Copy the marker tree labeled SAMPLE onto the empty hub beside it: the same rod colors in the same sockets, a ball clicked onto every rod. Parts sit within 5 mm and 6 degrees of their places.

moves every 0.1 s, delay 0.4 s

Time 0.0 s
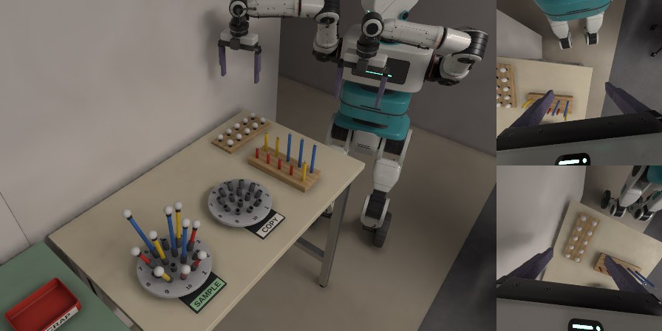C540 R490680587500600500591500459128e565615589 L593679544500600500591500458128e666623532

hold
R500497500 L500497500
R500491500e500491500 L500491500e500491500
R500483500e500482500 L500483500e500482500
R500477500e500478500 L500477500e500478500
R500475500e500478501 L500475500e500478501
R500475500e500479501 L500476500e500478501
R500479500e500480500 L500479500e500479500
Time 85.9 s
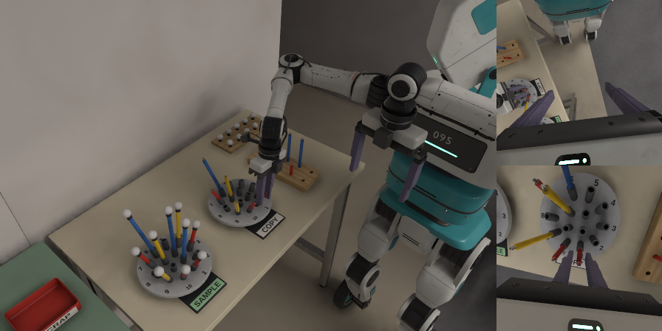C540 R511727472492599489561513578030e535652552 L577659419500600500566500425128e639603379

R512472495
R515468500
R519465509500500498500
R519469523500500496500
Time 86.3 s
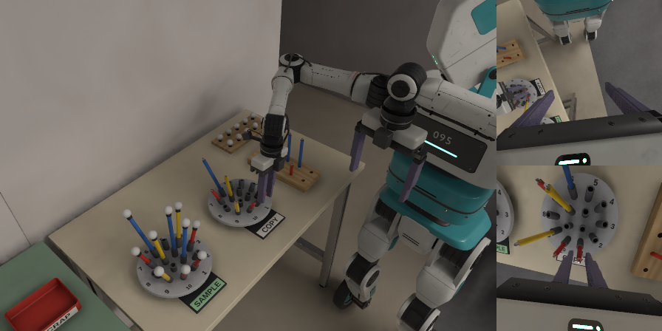C540 R513724472492599489561514578030e535651552 L577659419500600500566500425128e639603379

R517479539500499495500
R516488549500499494500
R515491552500500493500
R514492552499500493500
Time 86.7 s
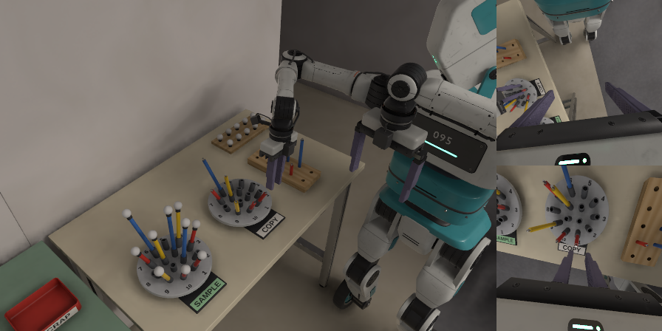C540 R521708476494599489561513578030e538649557 L577659419500600500566500425128e639603379

R514492552500500494500e541513531
R515492553500499494500e540515526
R515492552500499493500
R514492552500500493500e537503517
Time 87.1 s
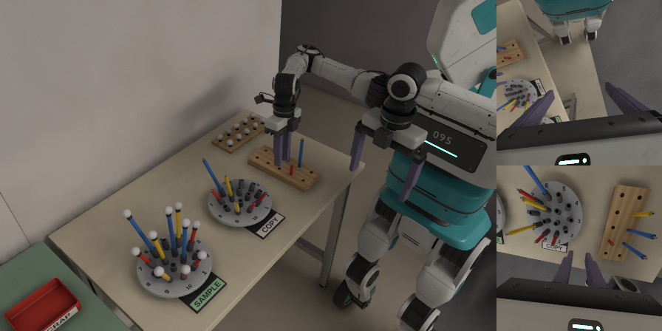C540 R526703495501599488562509578030e549651570 L577659419500600500566500425128e639603379

R513492551500500494500e539492516
R511498543501499495500e534485513
R508507528501500497500e525485508
R503509514e514490504
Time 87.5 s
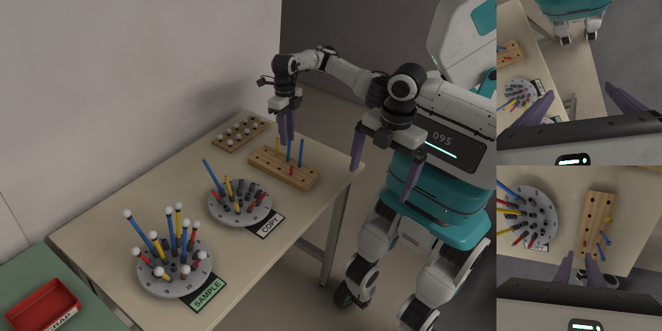C540 R533700517510599487562504579030e567657582 L577659419500600500566500425128e639604379

R501505506e504496501
Re500499500
R500500500
hold
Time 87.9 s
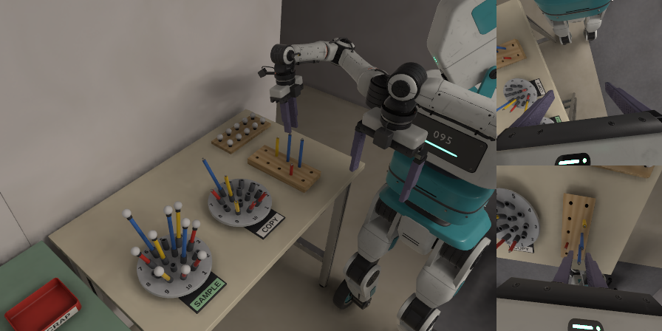C540 R537700533516598487562501579030e582653587 L577659419500600500566500425128e639603379

R500506500
R500517500500500499500e503490500
R500527500e505488501
R500531500
R500530500
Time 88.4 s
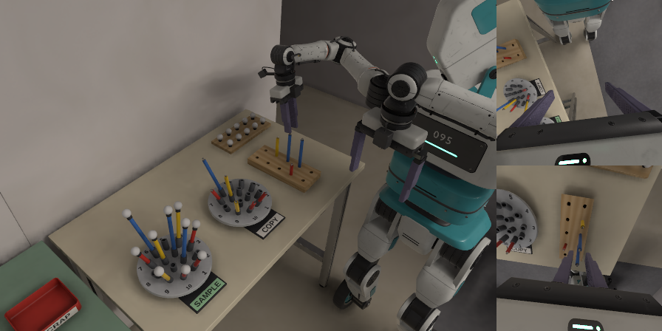C540 R537701534516598487562500579030e584652588 L577659419500600500566500425128e639603379

R500527500
R500519500
hold
R499501500
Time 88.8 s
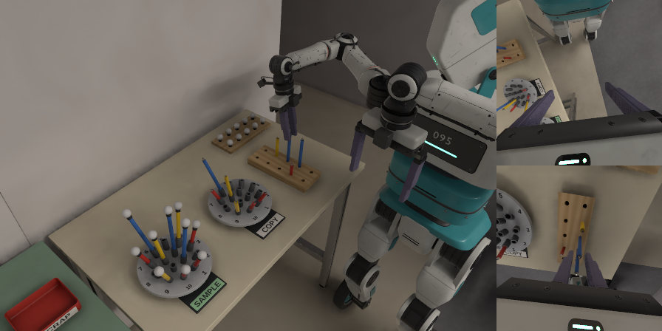C540 R537711534517598487562499579030e585648588 L577659419500600500566500425128e639603379

hold
R500500500500500500470
hold
hold
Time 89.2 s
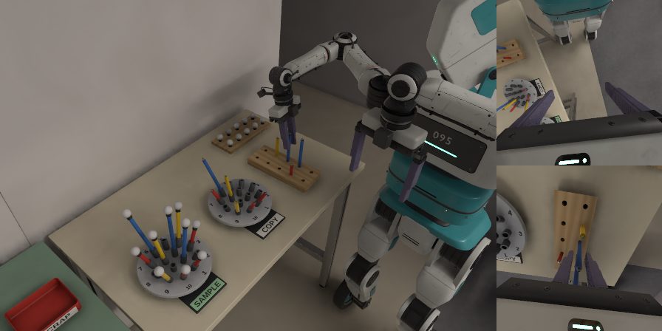C540 R537720534517598487562500579030e585648588 L577659419500600500566500425128e639604379

hold
hold
hold
hold
hold
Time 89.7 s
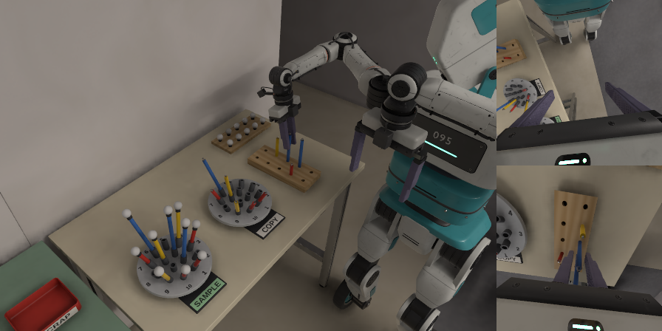C540 R537719534517598487562500579018e585648588 L577659419500600500566500425128e639604379

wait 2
R500489500
R499477499e501502501
R495469495499501500500e496503500
R489467490499503500500e486503497
R478471481498506499500
R469477471497510498500
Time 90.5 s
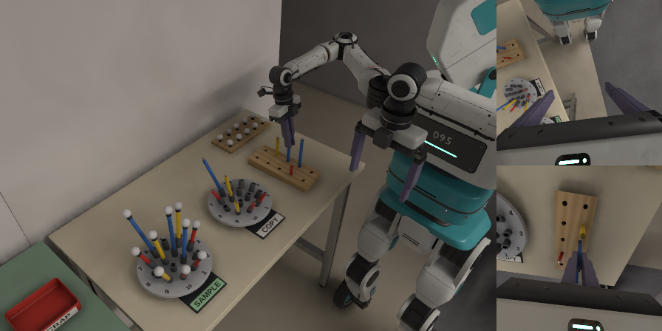C540 R537718534517598487562500579011e585648588 L577659419500600500566500425128e639604379

R463482466496512498500
R462485465496512499500
R461489465496512499500
R460493464496512499500
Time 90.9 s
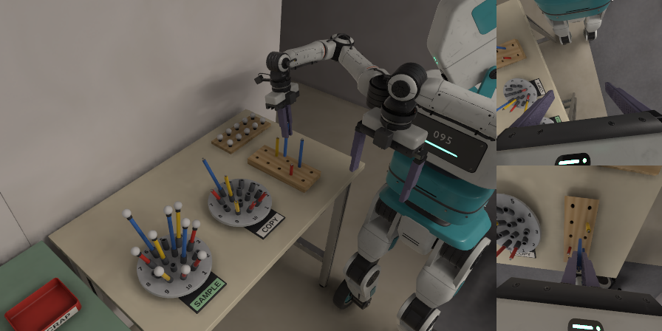C540 R532704529516598484566501575011e579649586 L577659419500600500566500425128e639603379

R460498463496512500500
R460503464496513500500
R461507466496513500500
R464510468496511500500
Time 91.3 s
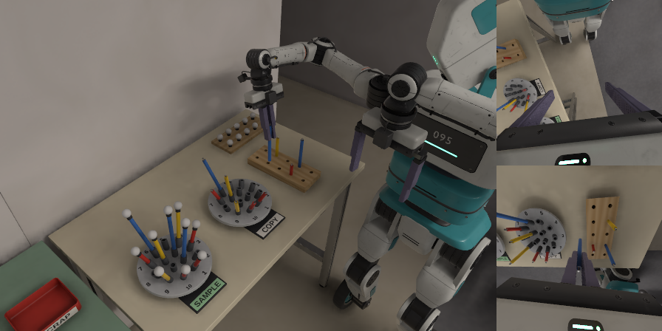C540 R515697514516596476578503562011e560649578 L577659419500600500566500425128e639603379

R474514477498508500500
R486516487499505501500
R495510495
R499503499
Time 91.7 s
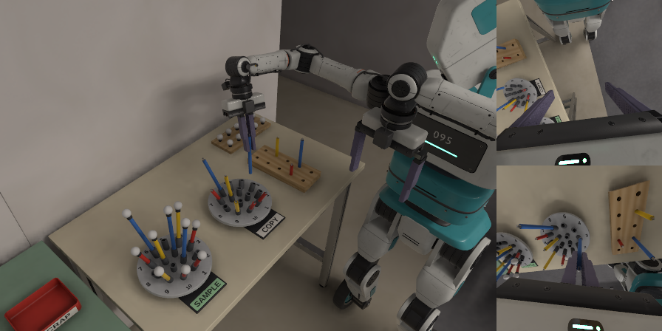C540 R498698498513594468588504547011e546651567 L577659419500600500566500425128e639603379

hold
hold
R500502500
R500503500
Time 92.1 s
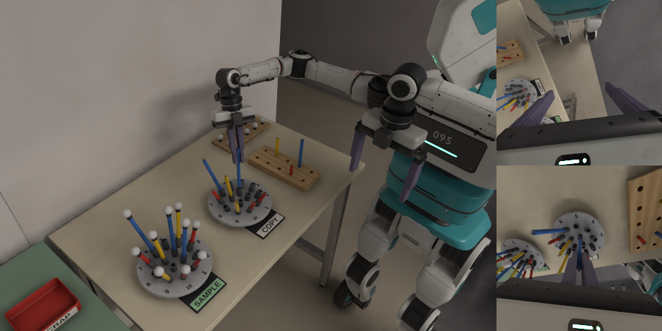C540 R491703491510593465592505539011e542652562 L577659419500600500566500425128e639603379

R500504500
R500505499
R501506499
R501506499
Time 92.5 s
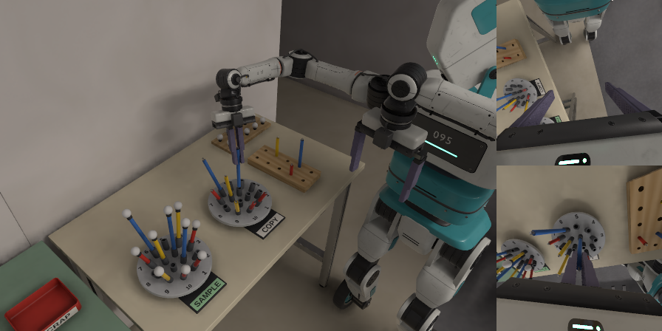C540 R491704491510593465592505539011e542652562 L577659419500600500566500425128e639603379

R500505499
R500505499
R500506499
R500506499
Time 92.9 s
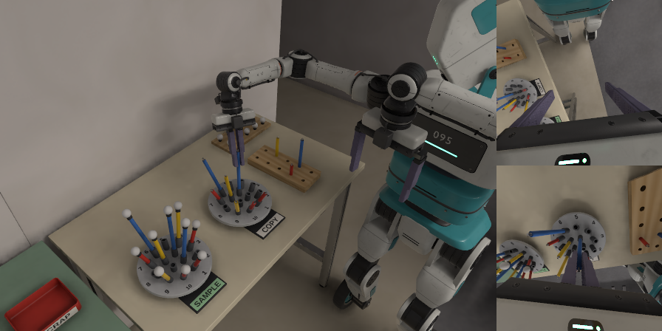C540 R491706491510593465592505539011e542653562 L577659419500600500566500425128e639603379

R500505499
R500505499
R500506499
R500505499
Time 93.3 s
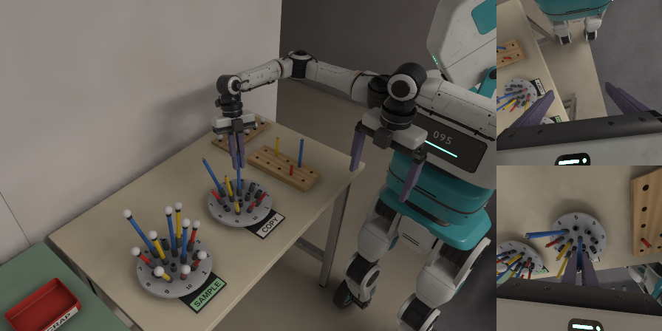C540 R491709490510593465592505539011e542653562 L577659419500600500566500425128e639603379

R500504500
hold
hold
R499501500
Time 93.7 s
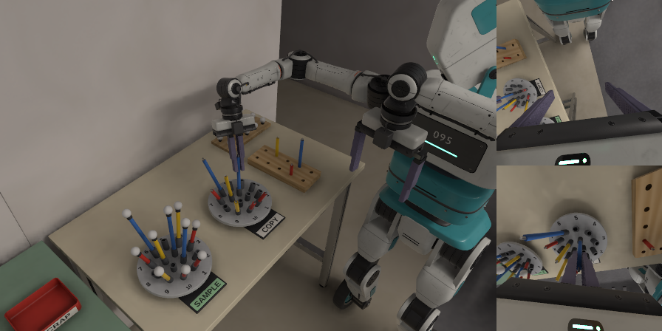C540 R491711490510593465592505539011e542653562 L577659419500600500566500425128e639603379

hold
hold
hold
R500500500
hold
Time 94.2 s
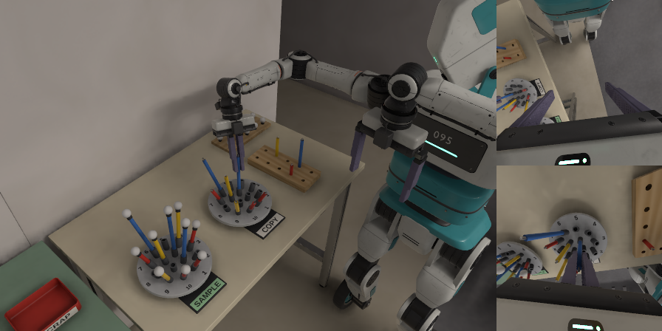C540 R491711490510593465592505539011e542653562 L577659419500600500566500425128e639603379

hold
hold
hold
R500500500500500500519
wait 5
R500496501
R500488502
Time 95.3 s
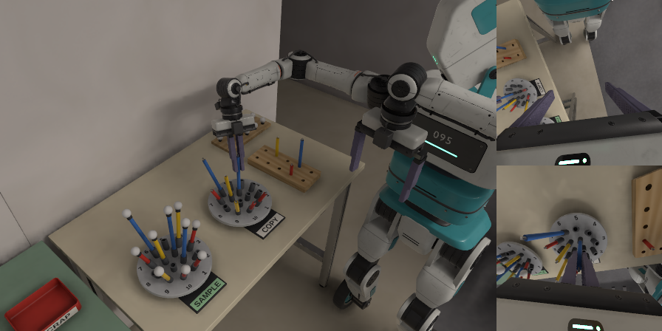C540 R491711490510593465592505539016e542653562 L577659419500600500566500425128e639603379

R500479504
R500473505
R500470505
R500468504
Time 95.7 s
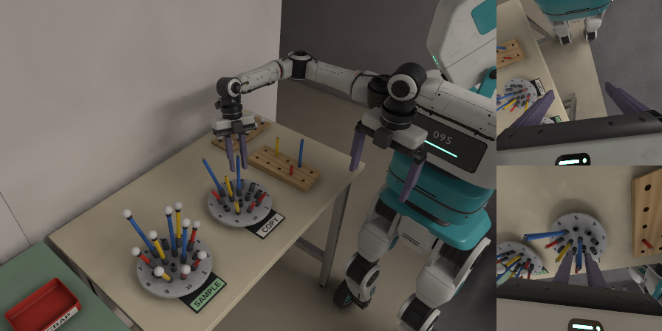C540 R491709490510593465592505539030e542653562 L577659419500600500566500425128e639603379

R508469501500498499500
R524472496500496499500
R538475491500494499500
R544479488500493499500
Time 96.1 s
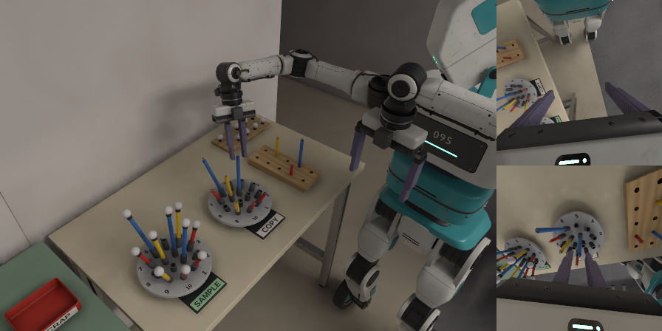C540 R491697492510593465592505539030e542652562 L577659419500600500566500425128e639603379

R546483488500492499500
R548484488500491498500
R549486492500491497500
R550490499499490497500
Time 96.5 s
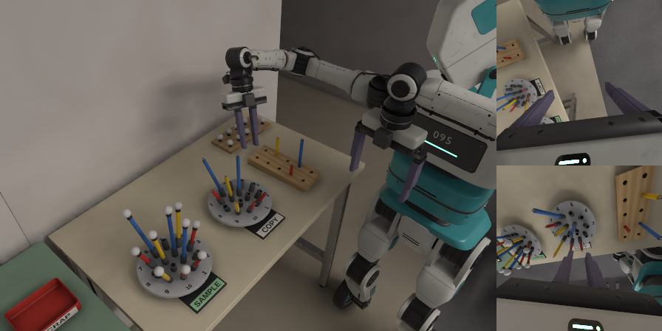C540 R503685490513593465589505545030e543651563 L577659419500600500566500425128e639603379

R548497511499489498500
R541506525500489498500
R532514535500490497500e535500529
R523520541499491497500e541501528
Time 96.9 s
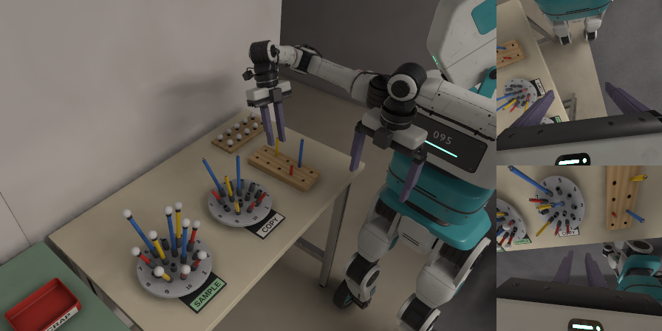C540 R524679486518593468583503556030e545650565 L577659419500600500566500425128e639603379

R517522543499492498500
R514523544500492498500
R513523543501492498500
R511523542501493499500
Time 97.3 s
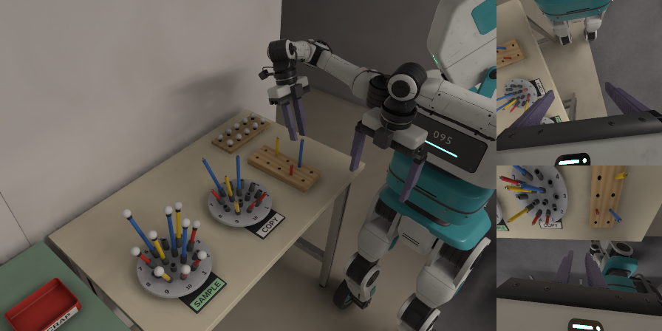C540 R540683498525592470573502568030e557649575 L577659419500600500566500425128e639603379

R509522535500495499500
R506521521500497499500e519492504
R503516509501498500500
R501508503
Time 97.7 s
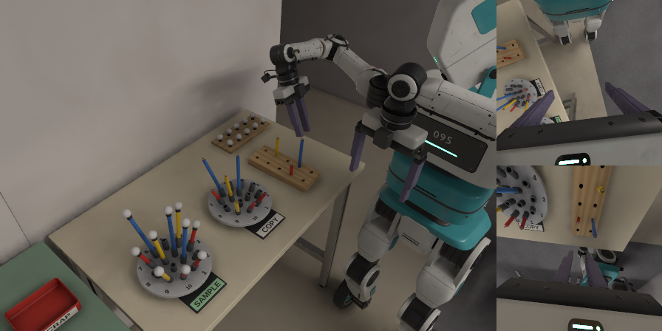C540 R545693517530591473565501576030e575649585 L577659419500600500566500425128e639603379

hold
hold
hold
R500511500
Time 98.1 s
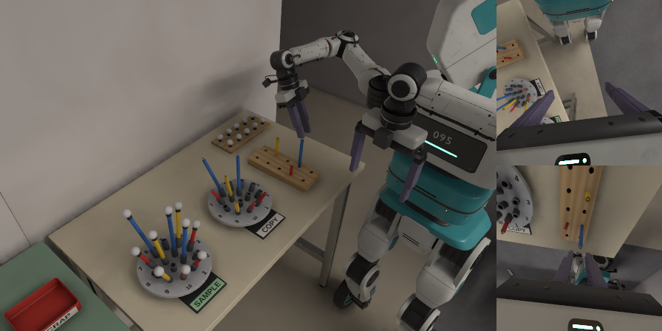C540 R548701525532591474561500579030e585646588 L577659419500600500566500425128e639603379

R500523500
R500530500
R500531500
R500529500
R500524500e497503499
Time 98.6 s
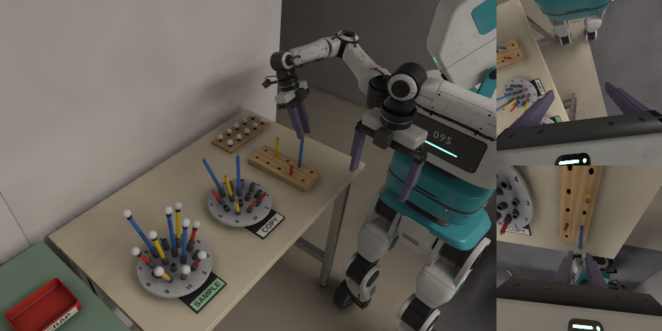C540 R548703525532591475561500579030e585646588 L577659419500600500566500425128e639603379

R500513500
R500504500
hold
R500500500500500500470
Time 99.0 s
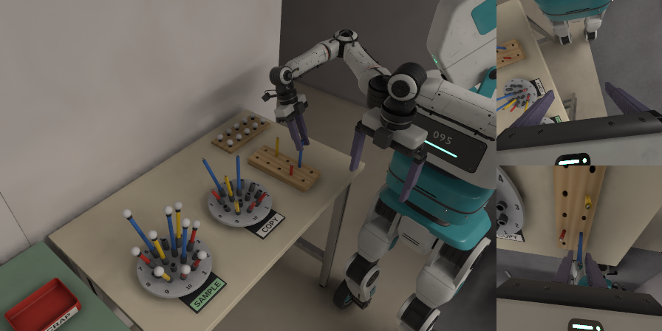C540 R548716525533591475561500579030e585645588 L577659419500600500566500425128e639603379

hold
hold
hold
hold
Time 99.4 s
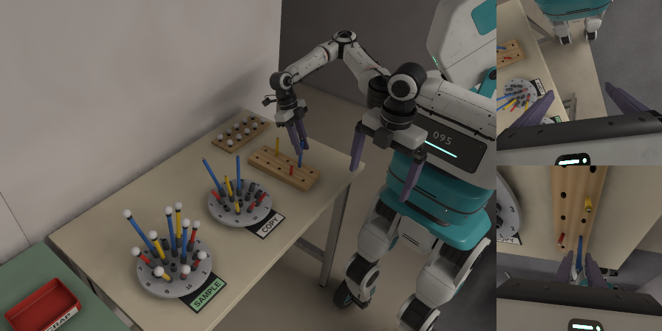C540 R548719525532591475561500579030e585646588 L577659419500600500566500425128e639604379

hold
hold
hold
R500489500
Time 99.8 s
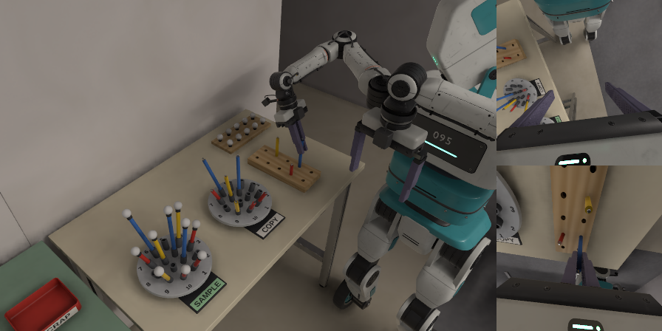C540 R548719525532591475561500579011e585646588 L577659419500600500566500425128e639604379

R500478500
R499469500
R498464499e498503500
R490461494500501500500
R480463489500502501500
R468476482500503502500
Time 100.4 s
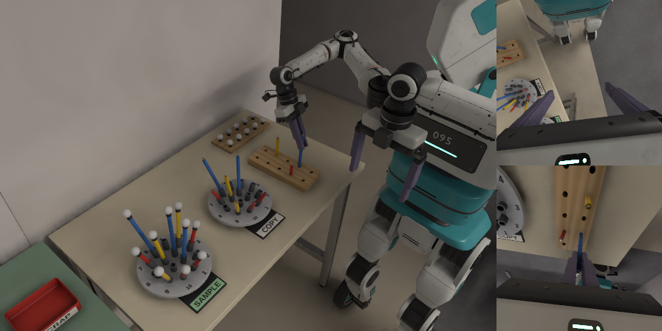C540 R548713525532591475561500579011e585646588 L577659419500600500566500425128e639604379

R459491476499504503500
R457500472499504504500
R458504468499504505500e462507482
R461505465499505505500
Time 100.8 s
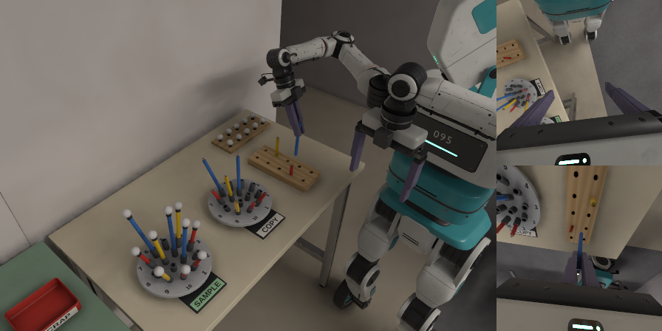C540 R542697522530592474563501578011e581646587 L577659419500600500566500425128e639603379

R464505461499505505500
R469506459499505505500
R472506457499505505500
R475505456499504504500
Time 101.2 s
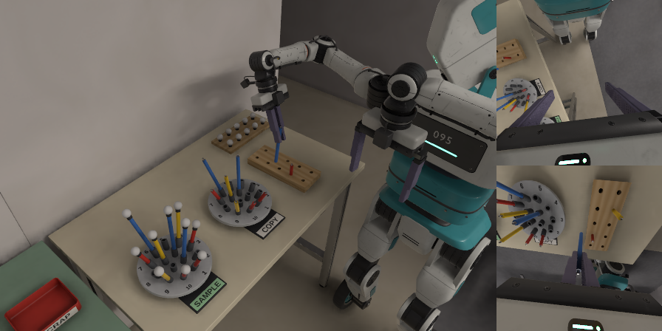C540 R524697509524593472567505574011e564648580 L577659419500600500566500425128e639603379

R478506459499504504500
R484510471
R490513485499502502500
R495510495
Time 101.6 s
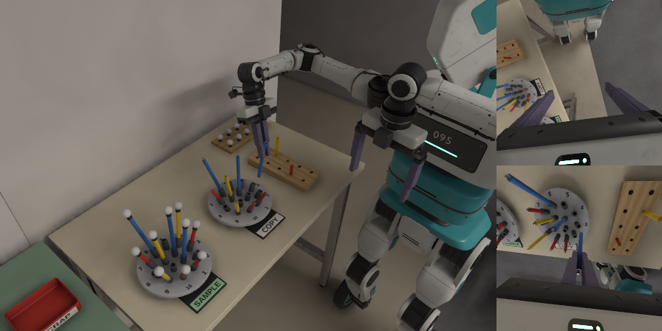C540 R511699491516594469572510569011e549650569 L577659419500600500566500425128e639603379

hold
hold
hold
hold
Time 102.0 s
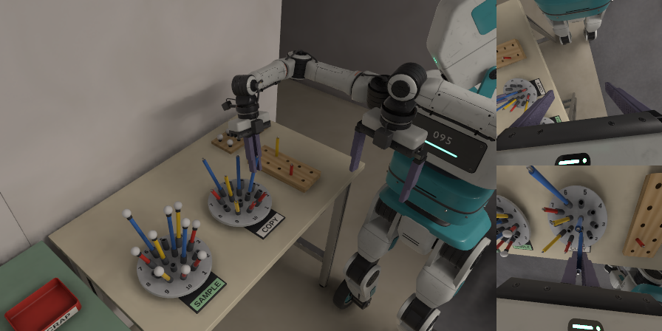C540 R505703480512594468574513566011e541653561 L577659419500600500566500425128e639603379

R500502499
R500503499
R499505499
R499505500
R499506500
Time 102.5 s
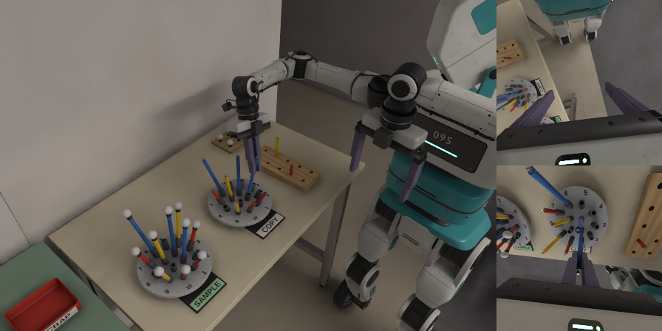C540 R505704480512594468574513566011e541653561 L577659419500600500566500425128e639603379

R499506501
R499506500
R499505500
R500505500
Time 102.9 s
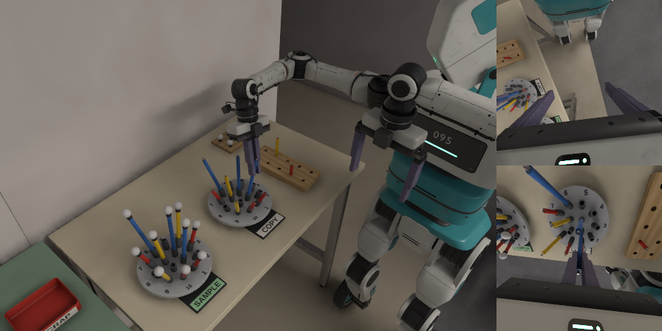C540 R504706480512594468574513566011e541653561 L577659419500600500566500425128e639603379

R500505500
R499506500
R499506500
R499506500
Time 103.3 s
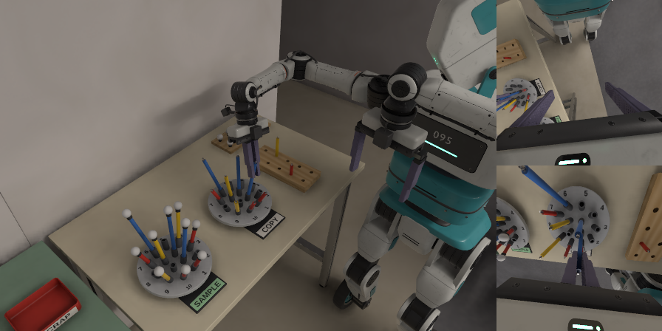C540 R504708480512594468574513566011e541653561 L577659419500600500566500425128e639603379

R500504500
R500503500
hold
hold
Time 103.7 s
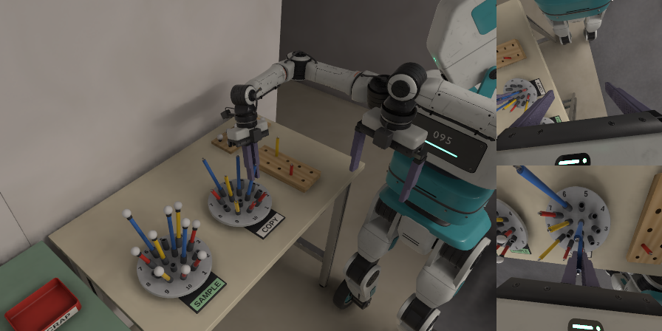C540 R503711480512594468574514566011e541654561 L577659419500600500566500425128e639603379

R500500500
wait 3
R500501500500500500519
hold
hold
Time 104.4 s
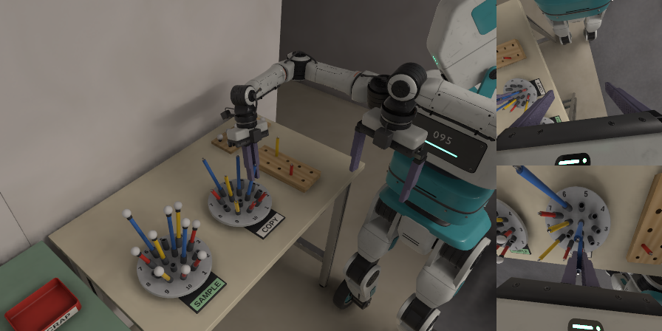C540 R503711480512594468574513566011e541654561 L577659419500600500566500425128e639603379

hold
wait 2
R500497500
R502489500
R503480500
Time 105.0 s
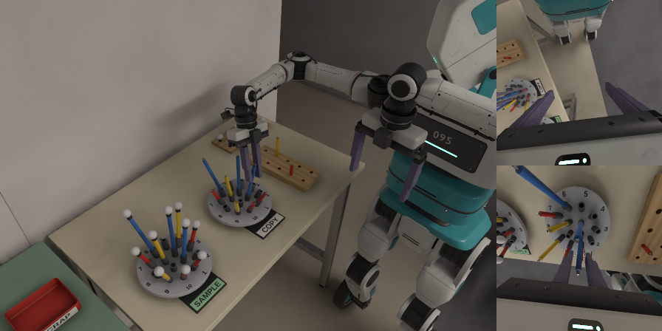C540 R503711480512594468574513566030e541654561 L577659419500600500566500425128e639603379

R504473500
R506470500
R506468500
R508468504501499500500
R514467513502499501500
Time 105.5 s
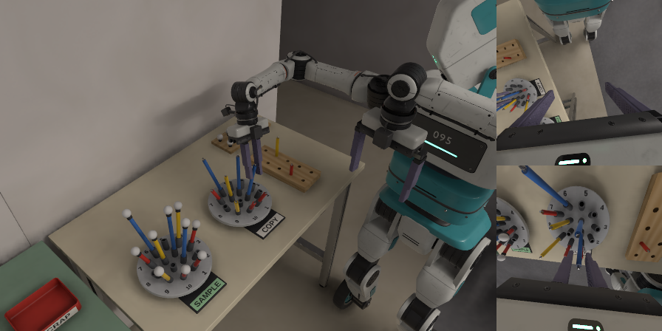C540 R504706480512594468574514566030e541653561 L577659419500600500566500425128e639603379

R520471523504498502500
R525482534506497502500
R526494542507496502500
R524502546507496502500
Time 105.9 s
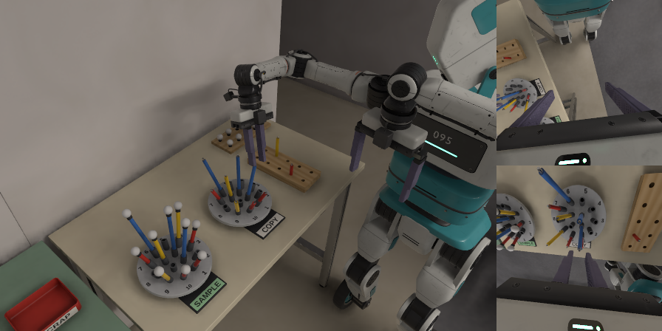C540 R507693481512594468574513566030e541652561 L577659419500600500566500425128e639603379

R522506547507496502500
R518510548508496503500e535497525
R514514549508497503500e536499522
R509517548507497502500
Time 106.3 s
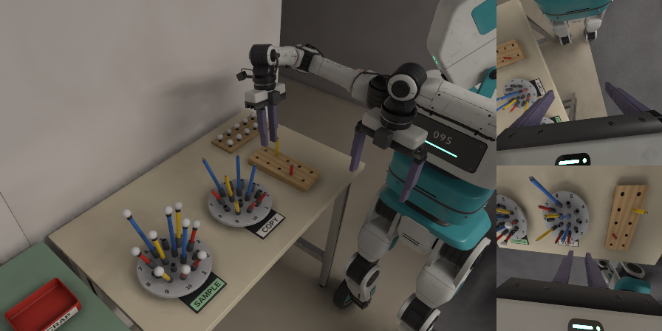C540 R517684495509597476571511570030e548650569 L577659419500600500566500425128e639603379

R506520547507497502500e537492516
R502523546507497502500e537489514
R500525543506497503500
R500529534505497502500
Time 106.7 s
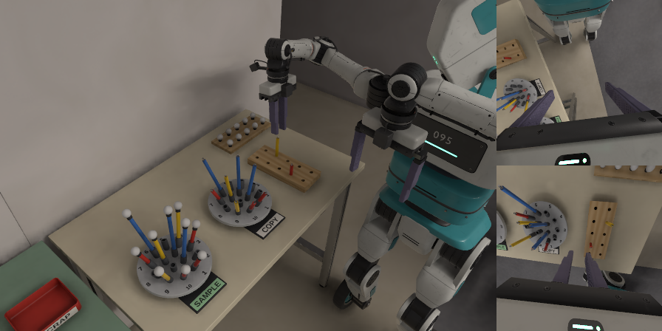C540 R524689516505599487566507574030e564648580 L577659419500600500566500425128e639603379

R500532523504498502500
R499528513
R500520505
R500510502
